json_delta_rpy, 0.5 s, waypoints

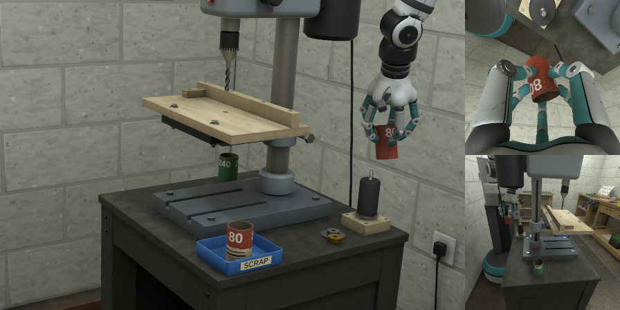R 467 24 194, 14 -24 -96, 75 -61 26, 48, tips 0 -31 146, 27 -9 145, 19 26 145, -20 26 146, -28 -9 145. Camera -208 1484 575, 58 -77 -28, -79 -61 5

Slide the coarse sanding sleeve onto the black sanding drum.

{"arm": {"position": {"x": -20.5, "y": 90.4, "z": 2.3}, "rotation": {"roll": -1.5, "pitch": -10.4, "yaw": -7.5}, "grip": 0.22, "thumb": {"thumb_x": 0.0, "thumb_y": 9.0, "thumb_z": -3.5}, "index": {"index_x": -8.8, "index_y": 5.7, "index_z": -4.7}, "middle": {"middle_x": -11.3, "middle_y": -12.1, "middle_z": -6.7}, "ring": {"ring_x": 11.7, "ring_y": -13.0, "ring_z": -6.8}, "little": {"little_x": 9.3, "little_y": 4.4, "little_z": -4.3}}}
